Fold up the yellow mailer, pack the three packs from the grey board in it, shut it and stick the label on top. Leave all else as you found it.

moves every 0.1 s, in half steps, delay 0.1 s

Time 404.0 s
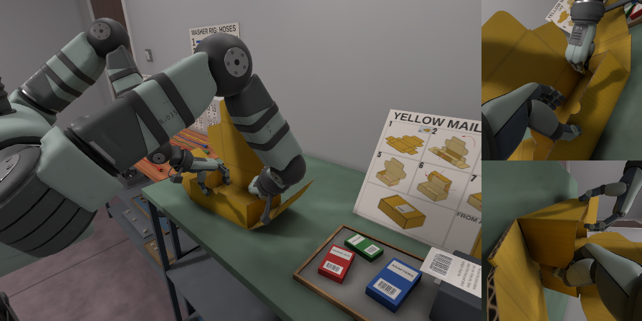C524 R511608416538580546427496568000t515538603i514547605m505539552r492536547e493511360 L476600423524596510415526455052t513493604i518429605m503429605r490428602e423498425

R502528497505500491500
R502528497505500491500
R501530498505500491500
R501530498504500493500
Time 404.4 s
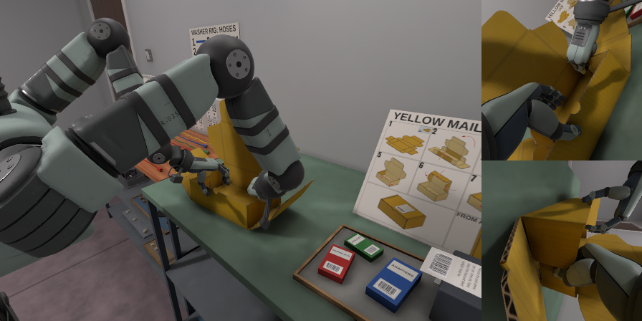C524 R511608415543575551427496568000t515539603i514547605m505539552r492536547e494513359 L476600423524596510415526455051t513493604i518429605m503429605r490428602e423498425

R502502501500500500500
hold
hold
R496504500 Lt500499500
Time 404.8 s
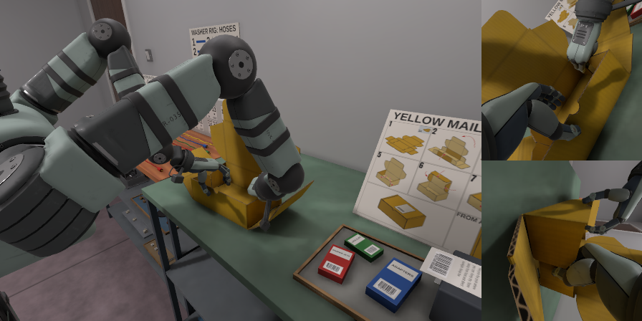C524 R512608416544574551427496568000t516540603i513547605m505538553r492536547e494512359 L477600424524597510415526455050t511492604i518429605m503429605r490428602e423498425

hold
Rt504535473i510460468 Lt501499500
hold
R496504500496500502500 Lt501500500
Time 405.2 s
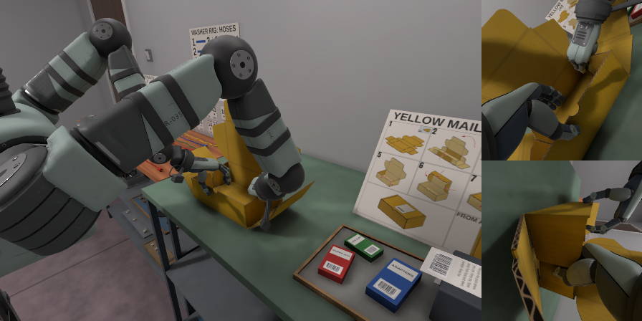C524 R512608416544574551427496568000t516540603i513548605m505538553r492536547e494512359 L477600424524596510415526455050t512492604i518429605m503429605r490428602e423498425

R497504498495500504500 L497500498
Lt501500500
R497504498497500501500
hold
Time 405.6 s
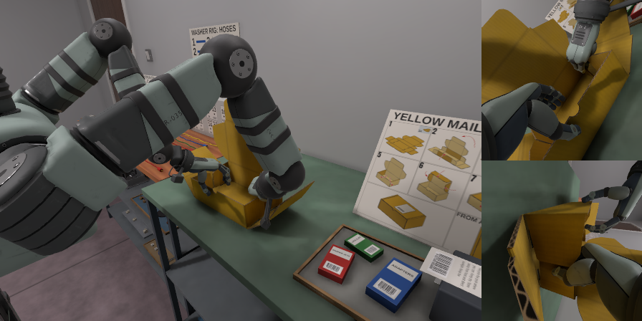C524 R512608416543575550427496568000t515540603i513548605m506538553r492536547e493511359 L477600424524596510415526455051t512492604i518429605m503429605r490428602e423498425

hold
hold
R497510498
R497514498
R497516498 Lt501500500
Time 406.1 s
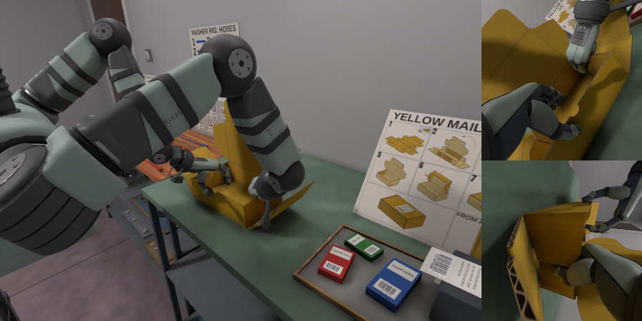C524 R512608416543575550427496568000t515540603i513548605m506538553r492536547e493512359 L476600423524596510415526455051t513492604i518429605m503429605r490428602e423498425

R497518498
hold
R499520497
Lt499500500
hold
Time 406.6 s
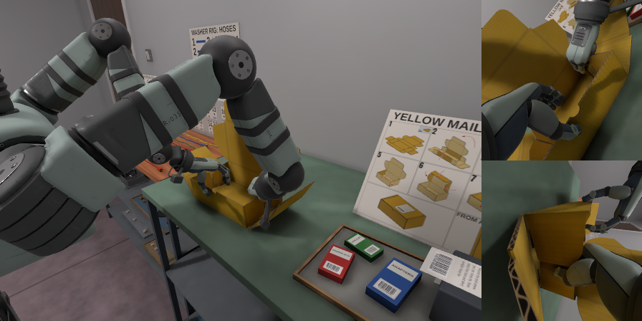C524 R512608416543575551427496568000t515540603i513547605m506538553r492536547e494512359 L476600423524596510415526455051t513492604i518429605m503429605r490428602e423498425

hold
L483480508499510502500
L465456516499518502500
L456430530498514503500
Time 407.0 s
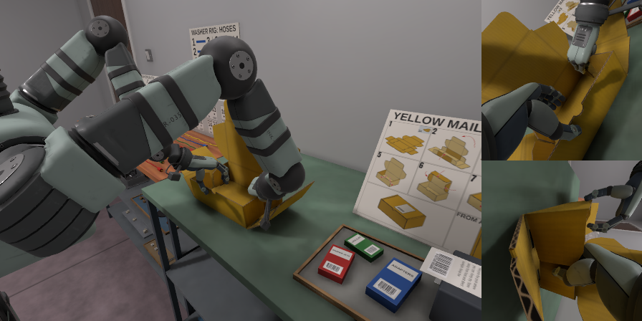C524 R512608416543575551427495568000t515540603i513548605m506539553r492536547e494512359 L473596425524597509412525460051t513493604i518429605m503429605r490428602e416494430

R498520499 L457418540497506505500
L456430548489502503500
L451454557479500499500
L446474570471498494500
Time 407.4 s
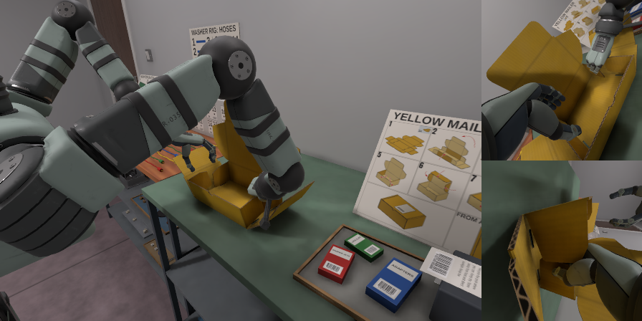C524 R512608416543575551427495568000t515540603i513548605m506539553r492536547e494512359 L464582434523597501410521461051t512493604i518429605m503429605r490428602e390487443

L442484577466498491500
L438490579463498487500
L437494581463496487500e337594556
L440496579463496487500
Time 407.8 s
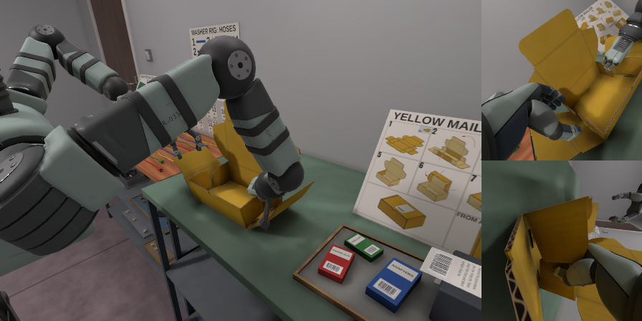C524 R512608416543575550427496568000t515540603i513547605m506539553r492536547e494512359 L451579449531592477413518454051t512493604i518429605m503429605r490428602e356502460

L445500574463498487500
L448504569463498487500
L450510563463498487500
L452522560464498485500
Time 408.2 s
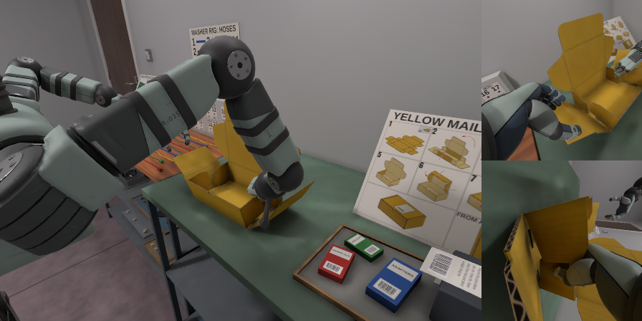C524 R512608416543575550427496568000t515540603i513547605m506539553r492536547e494512359 L440579463540579454415514449051t512493604i518429605m503429605r490428602e335520461

L455534559465498484500
L463542550465498484500
L473548537466498486500
L485552521471496487500
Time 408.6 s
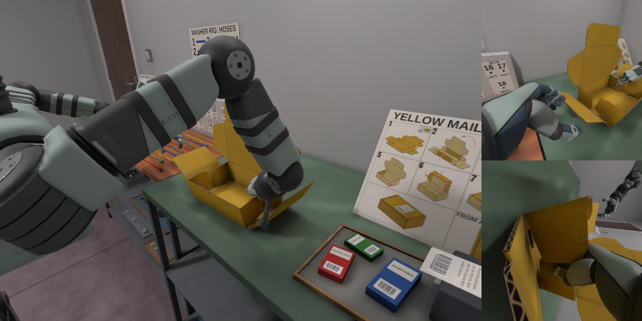C524 R512608416543575550427496568000t515540603i513547605m506539553r492536547e494512359 L432587473549560437417510445051t512493604i518429605m503429605r490428602e329534461

L496554507475496487500
L505552496477498488500
L511546490478498489500
L518536483483498490500
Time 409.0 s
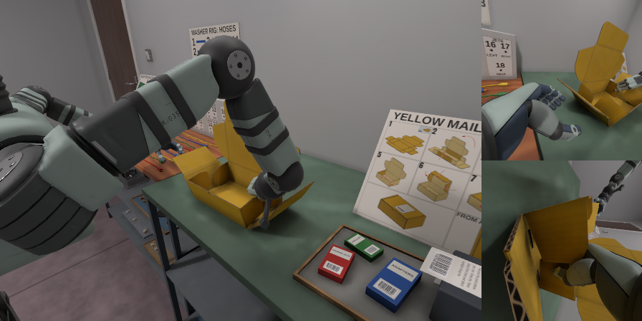C524 R512608416543575550427496568000t515540603i513547605m506539553r492536547e494512359 L432597474555544429419507442051t512493604i518429605m503429605r490428602e337537465

L529520468490498494500
L537506459
L528500470
L513500487
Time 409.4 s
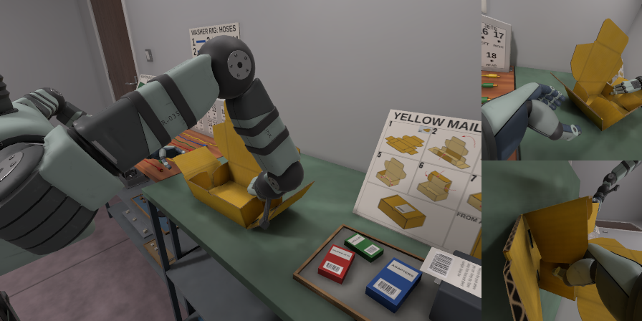C524 R512608416543575550427496568000t515540603i513548605m506539553r492536547e494512359 L438600467556539427419507441051t512493604i518429605m503429605r490428602e343539468

hold
hold
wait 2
L501498498
L500498496
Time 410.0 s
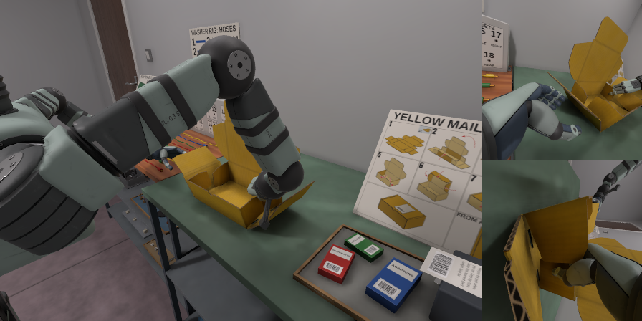C524 R512608416543575550427496568000t515540603i513547605m506539553r492536547e494512359 L439600467556539427419507441051t512493604i518429605m503429605r490428602e343539468

hold
hold
hold
L512486488507498504500
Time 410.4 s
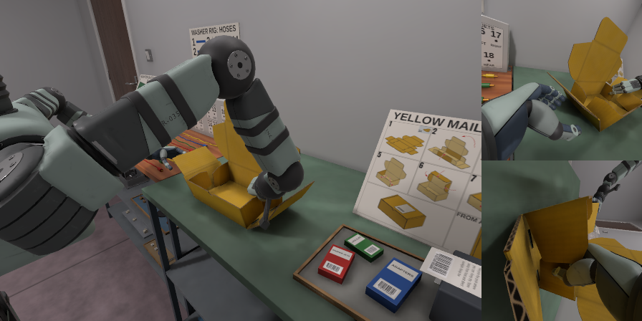C524 R512608416543575550427496568000t515540603i513547605m506539553r492536547e494512359 L438599467556539427419507441051t512493604i518429605m503429605r490428602e343539468

L523474477516498508500
L528462466524500510500
L527462463529500513500
L525466463534500514500
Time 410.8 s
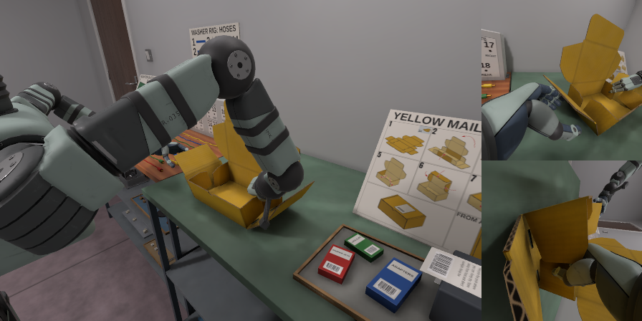C524 R512608416543575550427496568000t515540603i513547605m506539553r492536547e494512359 L443593461554553435419510442051t512493604i518429605m503429605r490428602e340533466

L524472465536500515500
L523478467534498514500i500500501
L524480468534498514500
L525484466535496512500
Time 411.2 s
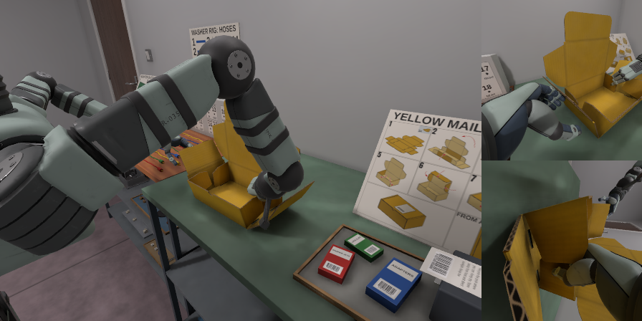C524 R512608416543575550427496568000t515540603i513547605m506539553r492536547e494512359 L447590456549571449419516444051t512493604i518428605m503429605r490428602e342527466

L525488466535496512500
L525492463533496511500
L527494463532496513500
R499522495 L526496462532494513500
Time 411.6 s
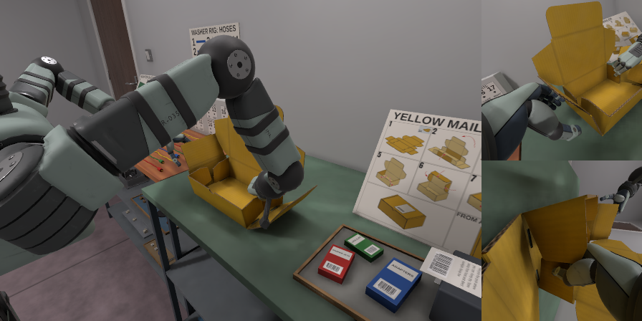C524 R512608416543575551427496569000t516540603i513548605m506538552r492536547e494512359 L451588451544585470419523445051t512493604i517429606m503429605r490428602e351517466

R499522495 L526498462534492514500
R497522493 L527502460534492514500i501500499
R496520495 L525506459532492513500
L521512459530492512500
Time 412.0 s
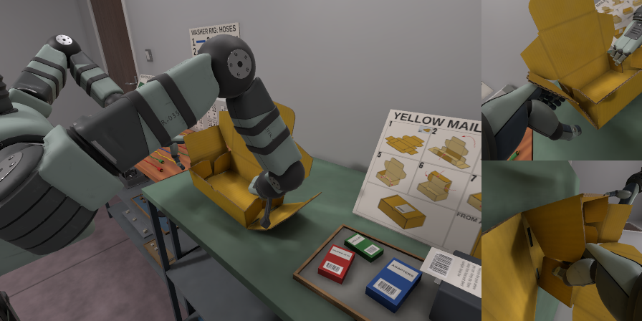C524 R512607416544574551427496569000t516540603i513547605m506538552r492536547e494512359 L456589444536593497421529447051t512493604i517429605m503429605r490428602e379499458

L518518459529492510500i501500500e676448384
R492522498 L515516467521494508500e639474399
R492520498 L514510481510498503500i502500501e575494443
Li502499501
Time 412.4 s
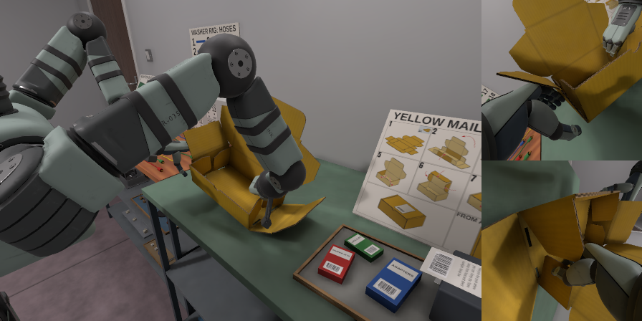C524 R513607416544574551427496569000t517540603i513547605m506538553r492536547e494512359 L457590439532594512422533448051t512493604i517430605m503429605r490428602e401492443

hold
R488520500 Li503498500
Ri510461470 Li503497500
L502498504492502502500e457504537
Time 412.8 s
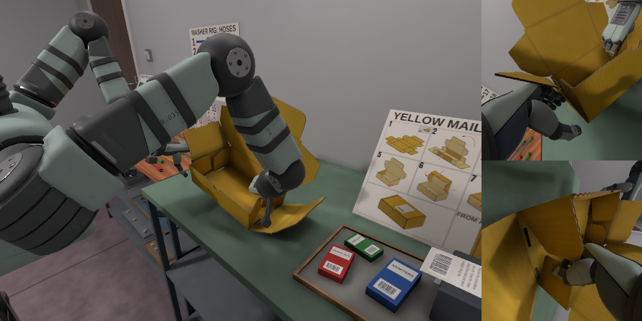C524 R513607416544574550428496569000t517539603i514547605m506538553r492536547e493511359 L457591439532594513422534448050t512493604i517431605m503429605r490428602e404492441

L496490518480506497500i503496500e389514582
L490484531469508493500e347534601
L482484538465510488500i502496500e335560594
R491516499 L477490538464512485500
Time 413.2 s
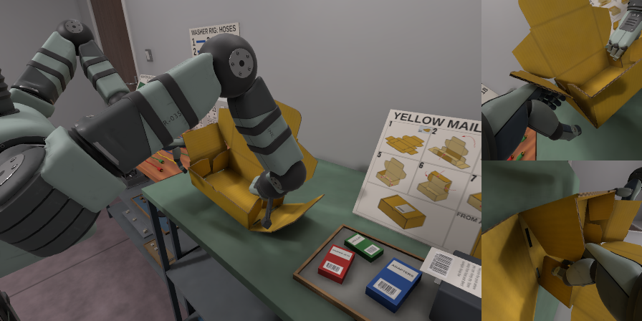C524 R513607416543575550427496569000t517540603i514547605m505538553r492536547e493511359 L456589443535594498421528446051t512493604i519428605m503429605r490428602e386495453

L478496536464512485500
R495518497 L477500533466512486500i500499500
L477502530466508486500i499500500
L477506530465506488500
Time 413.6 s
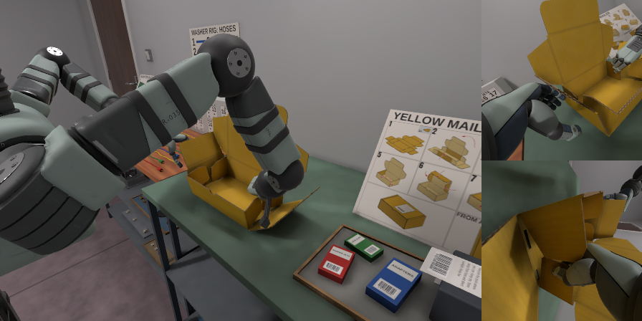C524 R512608416543575550427496568000t517539603i514547605m505539553r492536547e493512359 L452588450543586472419523446052t512493604i520427605m503429605r490428602e358510465

R499518497 L477510533463506487500i499501500
L476514535463504487500
R500518496 L476518532463504487500i499501500
R502518497 L479522531463502487500
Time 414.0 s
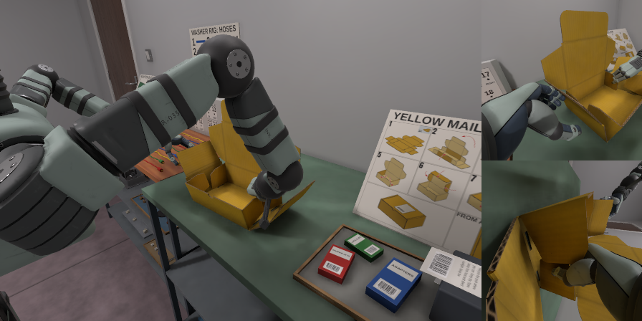C524 R511608416543575550427497568000t516539603i513547605m505539553r492536547e493512359 L446590457550568447419516444052t512493604i518428605m503429605r490428602e343524466

L477526533463502487500
R502520497 L476530535466502486500i500501500
L477538533466500486500
L481542528472500488500
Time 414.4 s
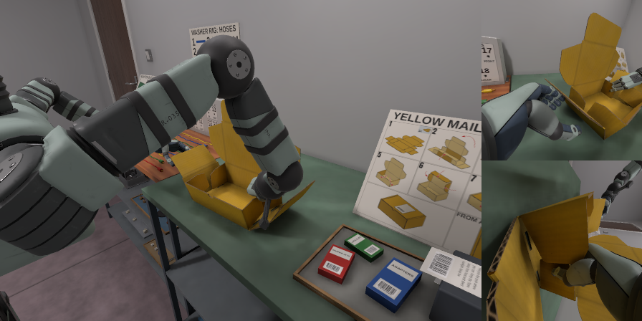C524 R511608416543575550427496568000t516539603i514547605m505539553r492536547e493512359 L442594463554550433419510442051t512493604i518429605m503429605r490428602e342531467

L487540518484500492500
L494532506
L500518500
hold
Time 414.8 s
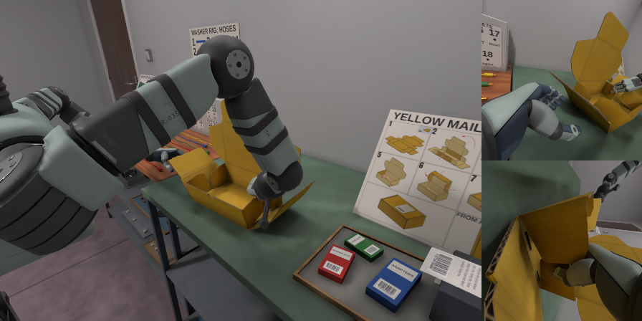C524 R511608416543575550427496568000t516539603i514547605m505539553r492536547e493512359 L439602466556540428420507441051t512493604i518429605m503429605r490428602e345538469

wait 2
Lt500501500i500498500m500502500
Lt500505501i498493501m500513495r500509498
Lt500512500i497487500m501528481r500524488
Lt501515499i496486498m502530466r501536469
